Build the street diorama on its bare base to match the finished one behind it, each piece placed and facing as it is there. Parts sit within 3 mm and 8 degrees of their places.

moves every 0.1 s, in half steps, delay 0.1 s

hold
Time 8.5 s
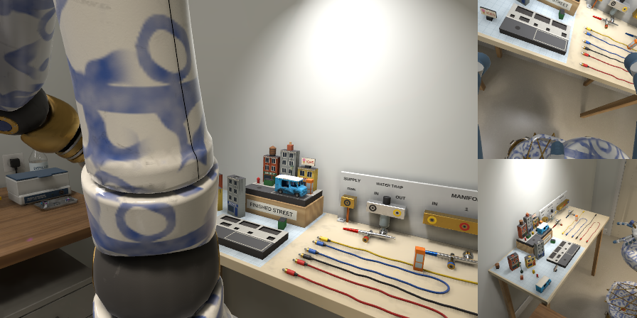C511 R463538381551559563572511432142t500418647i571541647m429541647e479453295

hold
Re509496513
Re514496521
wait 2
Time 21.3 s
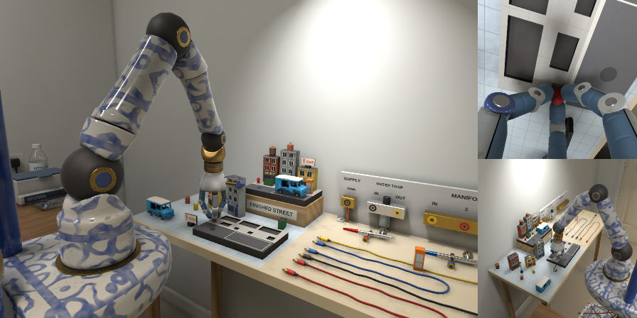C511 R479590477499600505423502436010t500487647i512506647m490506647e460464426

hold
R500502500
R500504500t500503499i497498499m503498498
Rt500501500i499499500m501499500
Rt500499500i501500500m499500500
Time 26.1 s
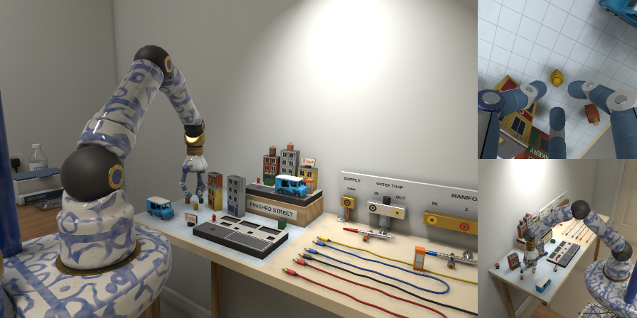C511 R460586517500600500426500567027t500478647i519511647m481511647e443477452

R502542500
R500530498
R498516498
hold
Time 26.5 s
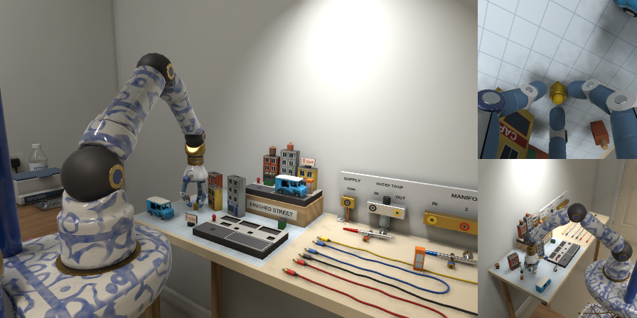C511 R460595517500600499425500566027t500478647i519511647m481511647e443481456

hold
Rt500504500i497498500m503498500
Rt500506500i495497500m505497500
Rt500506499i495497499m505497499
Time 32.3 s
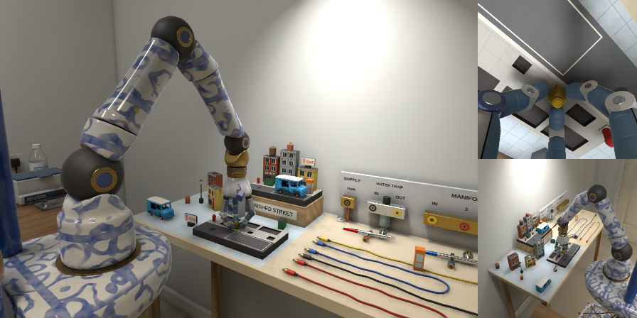C511 R498591464500600499408501540024t500479646i517510646m482510646e462466427

hold
hold
R500478500t500496500i503501500m497502500
R500456500500502500500
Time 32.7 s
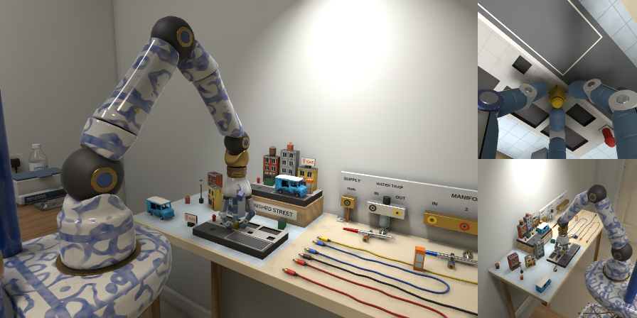C511 R498591464500600499408501540028t500478646i519512646m481511647e462466427

R502452498498514502500
R506460497496528504500
R512464497497534506500
R516466494497536506500
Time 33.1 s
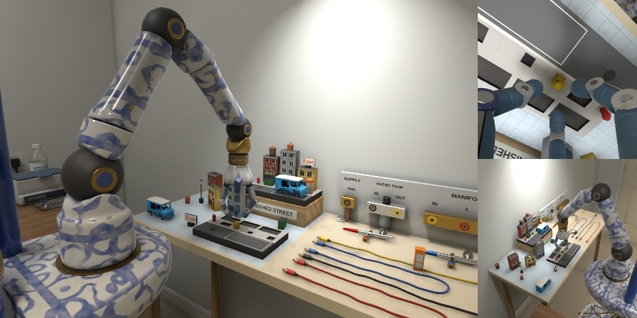C511 R499581464498600498415500552035t500474646i522512646m478512647e458463424

R521472492497536506500
R525474491499538506500
R527476489499538506500
R529478489499536506500
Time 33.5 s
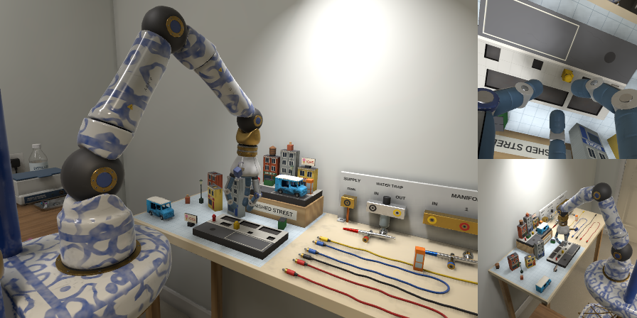C511 R503575462493600497433497574035t500474646i522512646m478512647e458462422

R531482489499536506500
R531484489501536506500
R533484487501536506500
R533486487501536508500
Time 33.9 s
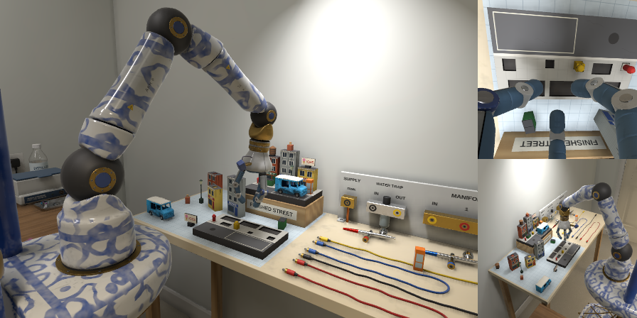C511 R510571460488599500456495590035t500474646i522512646m478512647e461463422

R533488487501534508500
R535490486503536506500
R533490487503536506500
R533490487503536506500
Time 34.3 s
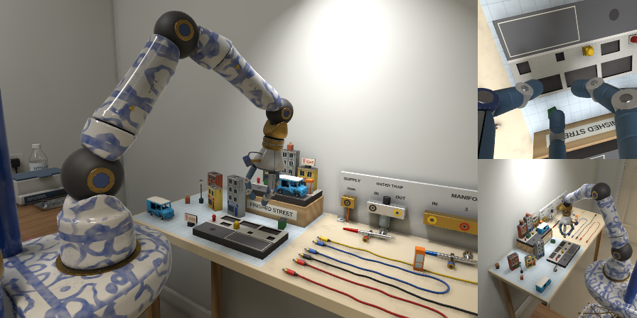C511 R517568457483598505482492598035t500474646i522512646m478512647e465465421

R535492484503536506500
R535492484505536506500
R533492487505536506500
R535494484504536504500
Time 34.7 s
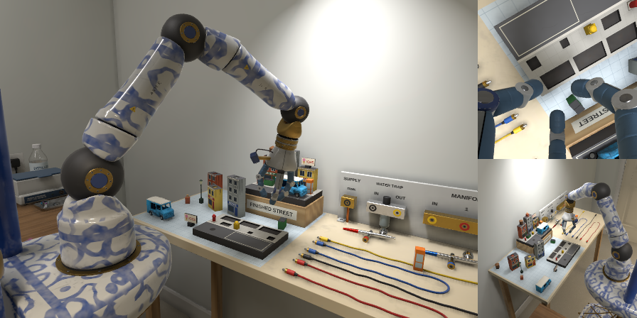C511 R524566454481597512510489599035t500474646i522512646m478512647e469467420

R535494486504536504500
R535494484505536506500
R533496487504536504500
R533498485506536503500
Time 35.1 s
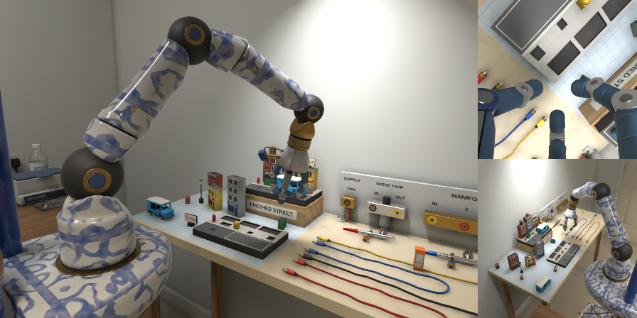C511 R532565451482596520537488592035t500474646i522512646m478512647e473468418

R533496485506536503500
R535496484506536501500
R535498486506536501500e508504499
R533498487506536501500
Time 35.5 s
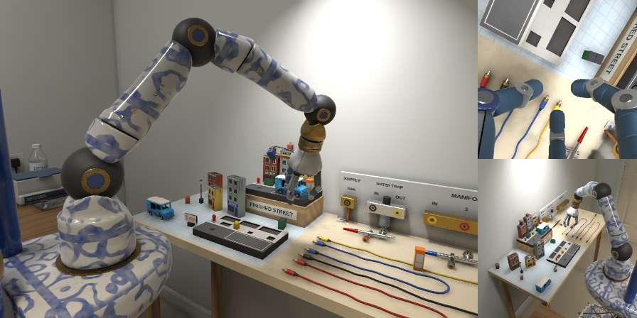C511 R540564448487595529561485578035t500474646i522512646m478513647e475469416

R533500487506536501500
R531500485506534501500
R519498490504522502500
R506498497
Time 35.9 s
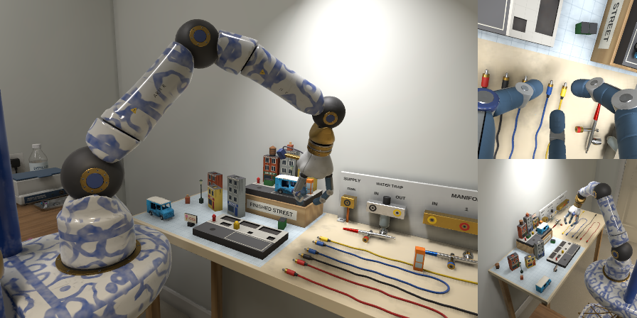C511 R547564445494593536579483559035t500474646i522512646m478513647e477470415

hold
hold
R514500495502514500500
R527500489506530499500
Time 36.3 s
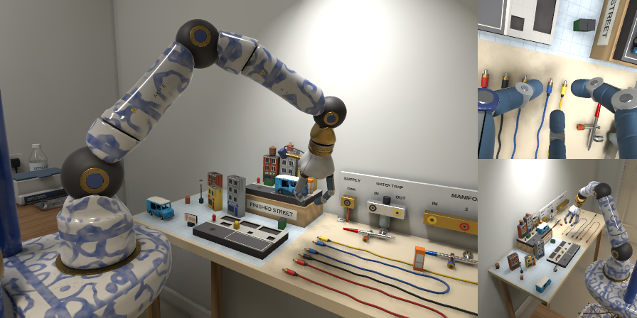C511 R547564445494593536581483557035t500474646i522512646m478513647e478470415

R535500486508536499500
R533500485506536499500
R533500485506536497500
R533502487506536497500
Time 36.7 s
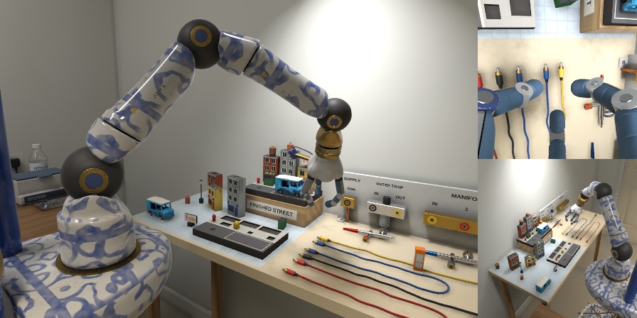C511 R555564443505591541593480532035t500474646i522512646m478513647e479471414

R533502487508536497500
R533502487508536497500
R531502485506538497500
R531504485506538497500
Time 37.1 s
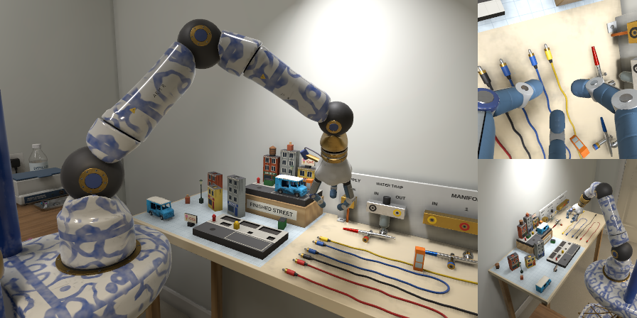C511 R562565440518589542597478505035t500474646i522512646m478513647e479471413

R533504487506536495500
R533504489506536495500
R531504489504536496500
R531504487504536496500
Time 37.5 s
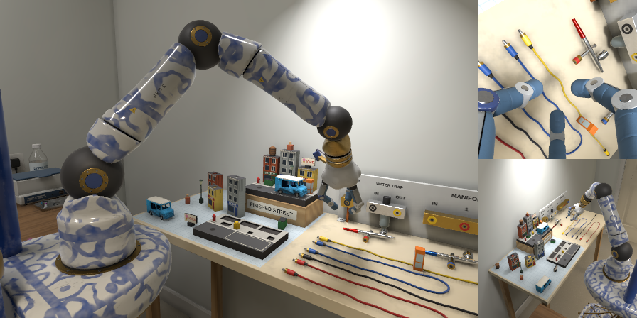C511 R570566437532587539594476477035t500474646i522512646m478513647e479471414

R533506487503536494500
R531508487503536494500
R531506489503536494500
R533506489503536494500
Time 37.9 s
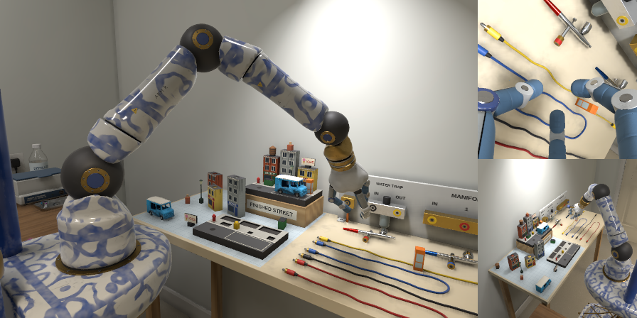C511 R577567433544584530583474451035t500474646i522512646m478513647e479472416

R531508489503536494500
R531508487501538494500
R531508489501536492500e502524542
R533510489501536492500
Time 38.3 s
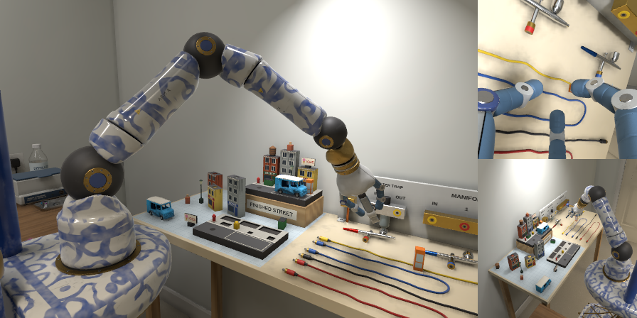C511 R585569430555582518565472430035t500474646i522512646m478513647e480475422

R533512489501536494500
R531514489499538494500
R531514489499538492500
R531514489499536492500
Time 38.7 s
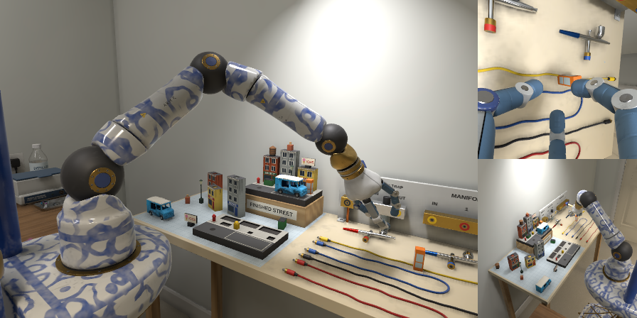C511 R592571427562579502542469415035t500474646i522512646m478513647e481483433

R531516489497536492500
R529518491497536492500
R527520491497536492500
R527520489497538494500
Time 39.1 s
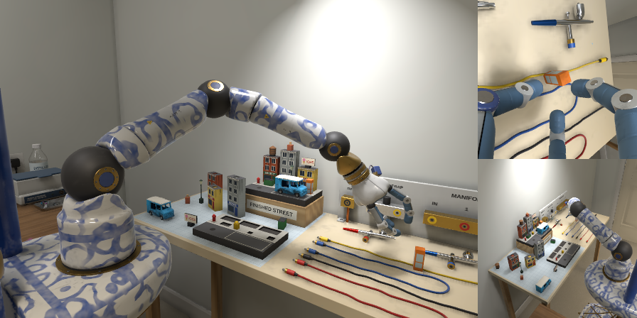C511 R599575424564575484516467407035t500474646i522512646m478513647e483498445

R525520489497536494500
R521520492497530494500
R512514495497518494500
R504504498
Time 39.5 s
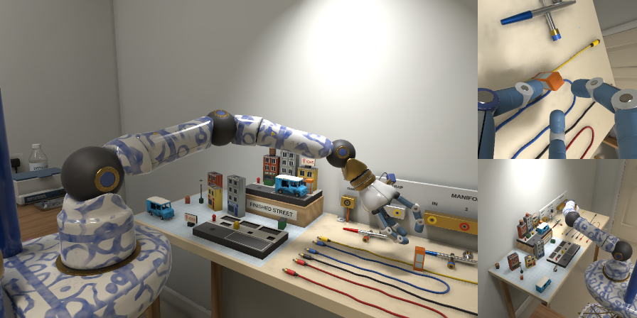C511 R604579422561572468492465407035t500474646i522512646m478513647e486517452

hold
hold
R513512491
R526524483
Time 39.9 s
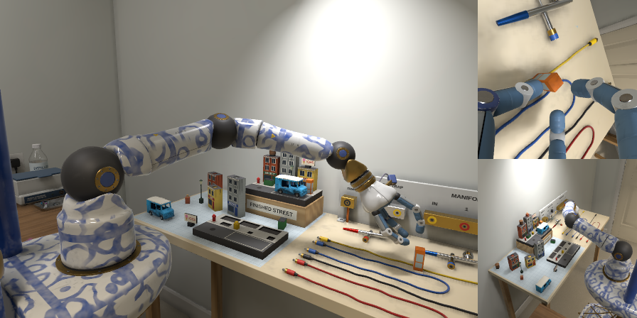C511 R604579422562572467491465407035t500474646i522512646m478513647e486520452

R532530481502498500500
R529530485
R519520490
R510510495
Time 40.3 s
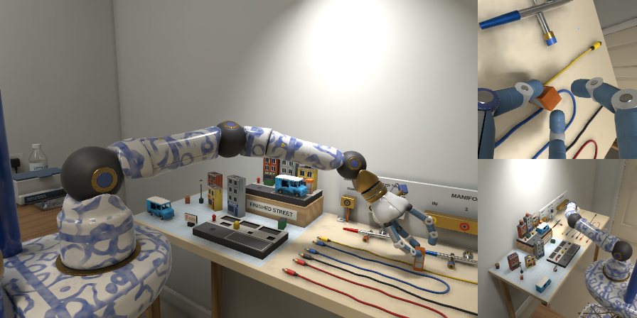C511 R611585418561572468491465407035t500474646i522512646m478513647e492524447

R502502500500498498500
R500500500
hold
Rt500502500i498499500m502499500
Rt500504500i496498500m504498500
Rm504498500
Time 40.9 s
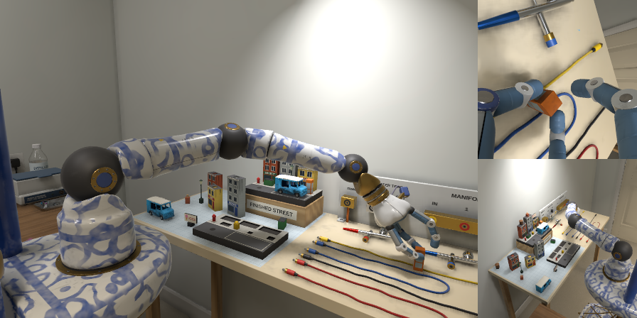C511 R611586418562571468492465407034t500475646i522512646m478512647e493525446

Rt500504500i496498500m504498500
Rt500504500i496498500m504498500
Rt500504500m503498500
Rt500501500i497499499m503498499
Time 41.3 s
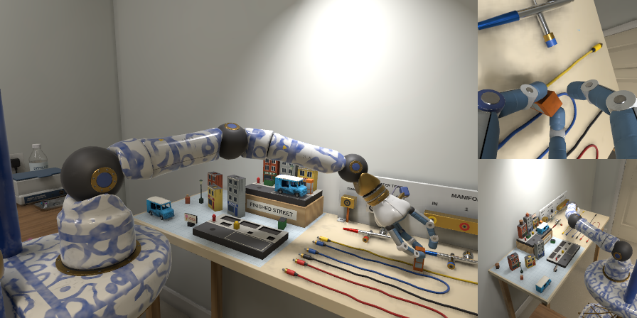C511 R611586418562571468492465407024t500480646i517510647m483510647e493525446

Rt500502499i497498498m504497498
R500496500t500503499i496498499m505496498
R500484500t500504499i497498499
R500472500
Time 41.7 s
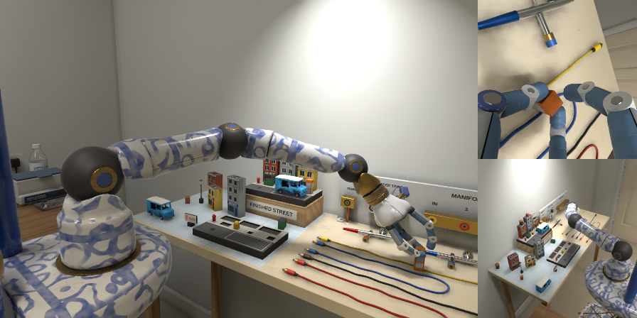C511 R612586418562571468492465407019t500480646i513508645m485509646e493525446

R500466500
R500468500m503496498
R500480500
hold
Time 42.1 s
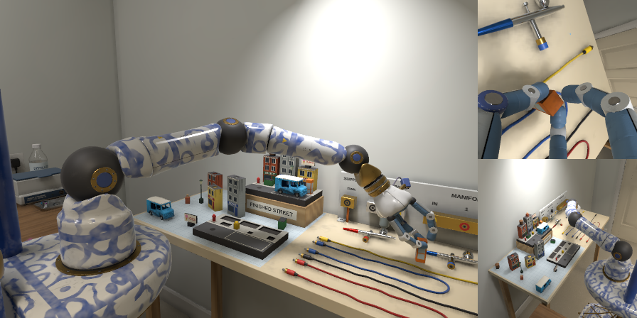C511 R612579418562571468492465407017t500481647i512507645m485510647e493522446

hold
R473478511502502498500
R446456524502504498500e446464548
R423448532502504496500
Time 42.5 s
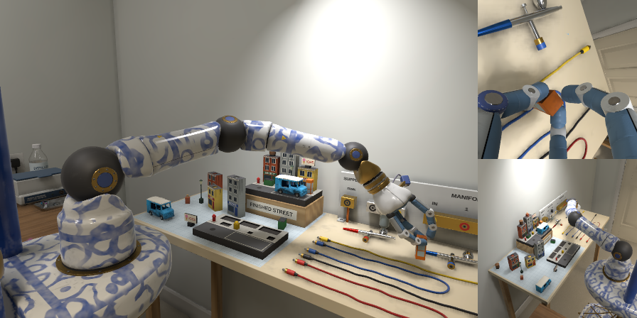C511 R610577418563571468491466406017t500481647i512507645m485510647e490519448

R415452533502504496500
R407458532502506496500
R403464532502506496500
R401470532502506496500m502495498
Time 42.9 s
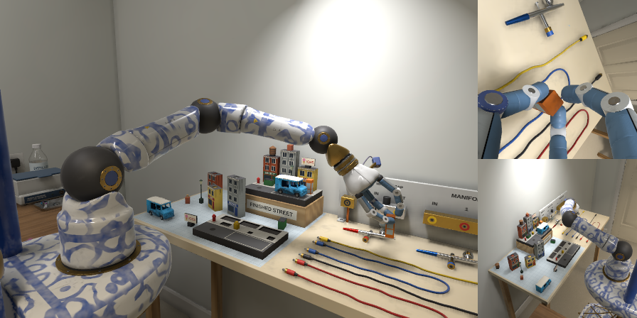C511 R592567425564569468488468406017t500481647i512507645m485510647e473509459

R401474532502506496500
R401480530502506496500
R399484530502506496500e395500531
R397490531502506496500e392512527
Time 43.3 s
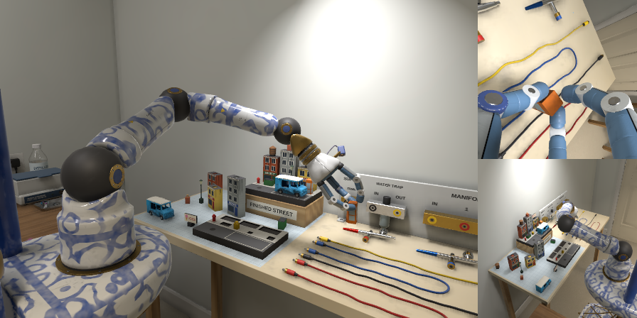C511 R570561432566567467483470406018t500481647i512507645m485509646e451502467

R397494533502506496500
R399500530502506496500
R399508530502506496500
R398520528500506496500
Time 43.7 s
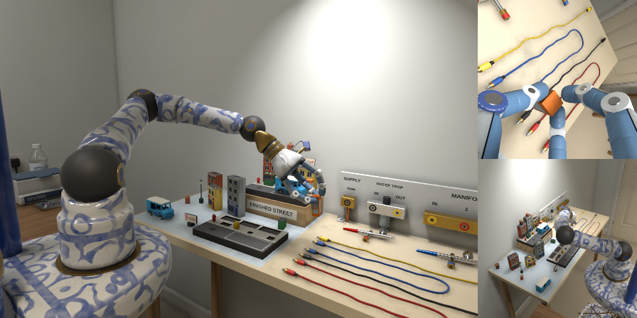C511 R548559439568565466479473406018t500481647i512507645m485509646e426504471

R402530528500506496500
R412548525502506496500
R428564519502506496500
R455570513
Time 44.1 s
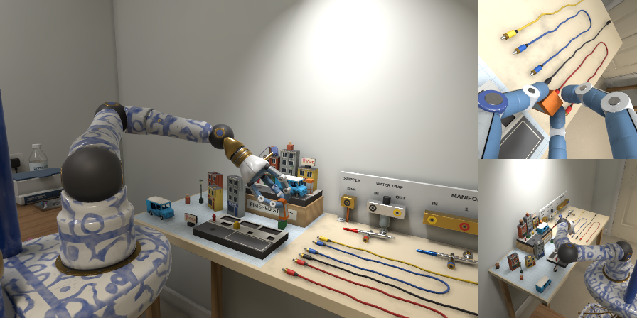C511 R527566445569563465475475406018t500481647i512507645m485509646e404514471

R481564506502504500500
R494538501502502500500
hold
hold
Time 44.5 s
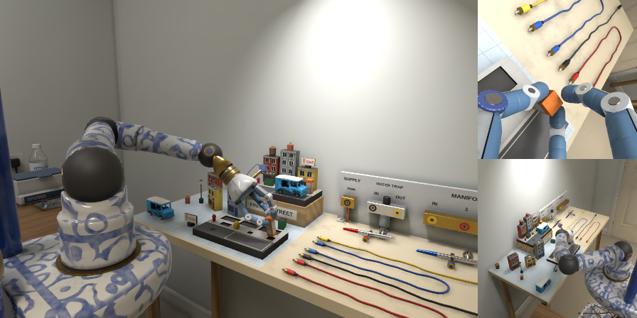C511 R521578447570562463472477407018t500481647i512507645m485509646e398524471

R500500500
hold
R502504500500496500500
R502506500502492500500
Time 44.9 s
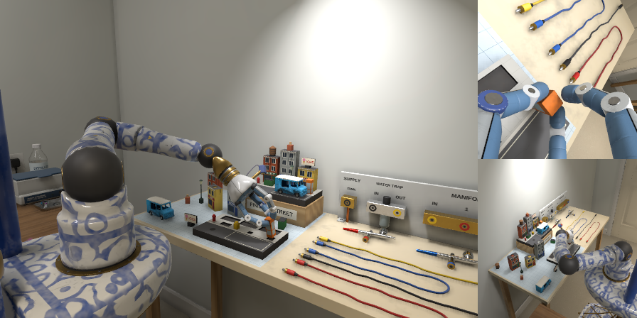C511 R521579447569562464472477407018t500481647i512507645m485509646e398523471

R500506498
R498506498
R496504500
hold
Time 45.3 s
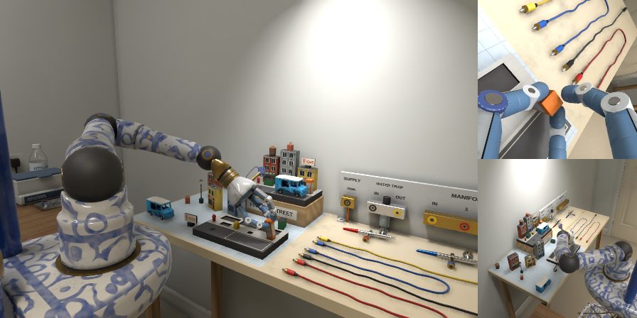C511 R521580446571562467475477406018t500481647i512507645m485509646e398521471

R502500500499498506500
R508502501497498514500
R512506503496500522500
R514508503496500522500
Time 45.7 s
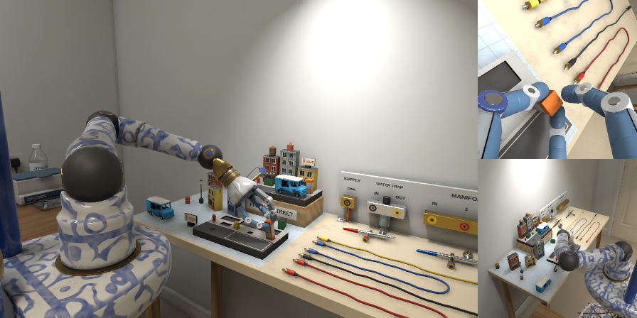C511 R522581447568566466477475406018t500481647i512507645m485509646e401518471

R510504501497500514500
Rt500504498m502497499
hold
hold
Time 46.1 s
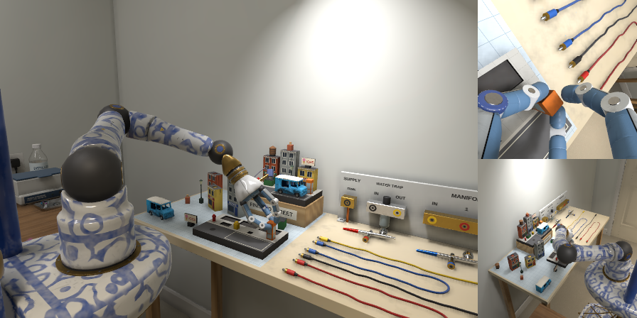C511 R523582447560572465480471406017t500481647i512507645m485509646e408515472

Rt500502499m502497499
Rt500501500m501499500
Rt500499500m499500500
Rt500499500i501501500
Rt500498500i502501500m498501500
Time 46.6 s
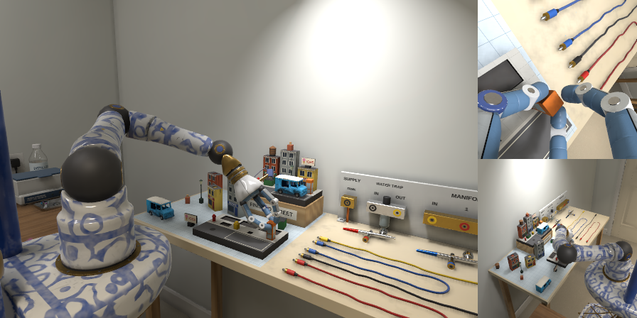C511 R523582447560572465480471406019t500480647i512507645m484510647e407515472

Rt500497500i503502500m497501500
Rt500494500i507504501m494503500
Ri508504501m495502500
Rt500498500
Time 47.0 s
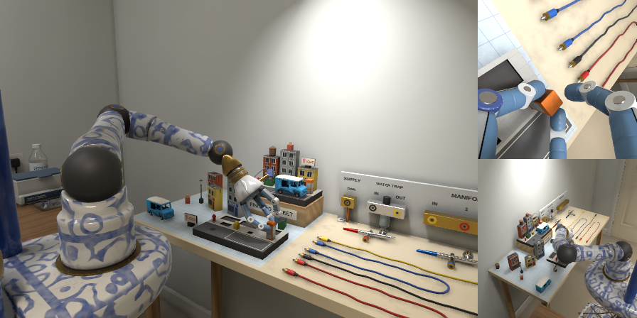C511 R523582447560572465480471406029t500475647i516510645m480512647e408515472

Ri504502501
hold
hold
R491486507e486504497
R479472512502500502500i501501500e473498493
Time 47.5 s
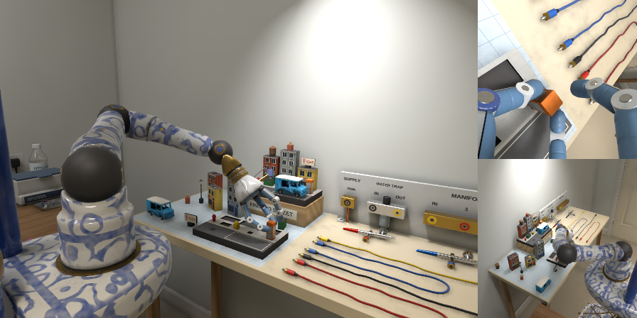C511 R523582447560572465480471406034t500474647i521512646m478513647e407515472

R474466517506500503500e473480487
R478468518515500505500
R490478521523502508500
R504492524529502509500
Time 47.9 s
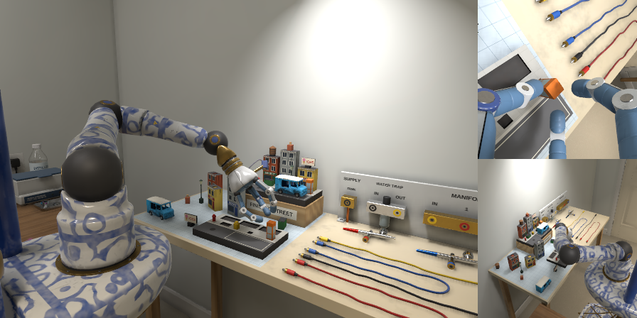C511 R518576451559575469481476405035t500474647i522513646m478513647e402510469

R515500525533500511500
R516502522535500511500
R518504520535500511500
R518506518533500511500
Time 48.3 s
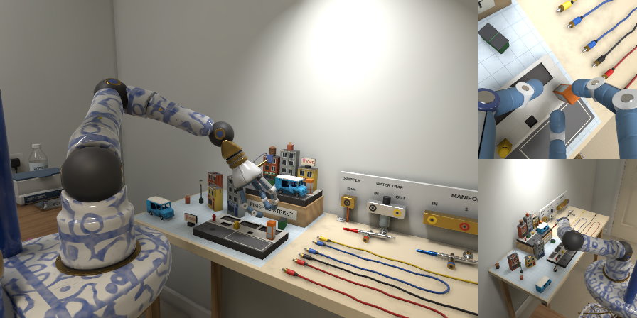C511 R520575456552584488481498402035t500474647i522513646m478513647e411495465

R518506518533500511500
R518508518535500511500
R520508518535500511500
R520508516535500511500e569466465
